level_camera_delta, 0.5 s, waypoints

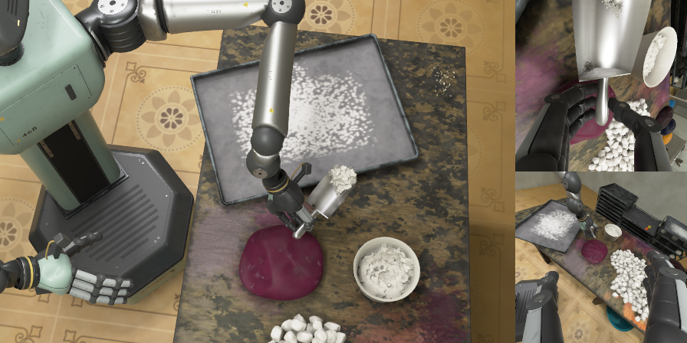R -325 1410 382, 79 56 25, 48 -31 -82, 126, tips 0 -75 145, 23 74 147, 0 74 147, -23 74 147. L 69 1734 568, 40 85 -35, 61 -53 -59, 13, tips 0 17 145, 23 -12 146, 0 -14 146, -23 -14 146. Camera 1848, -2 93 38, 100 2 0

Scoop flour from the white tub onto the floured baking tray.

R500499501500500500500 L459487585489494512487t500472486i500518491m500516493r500517493
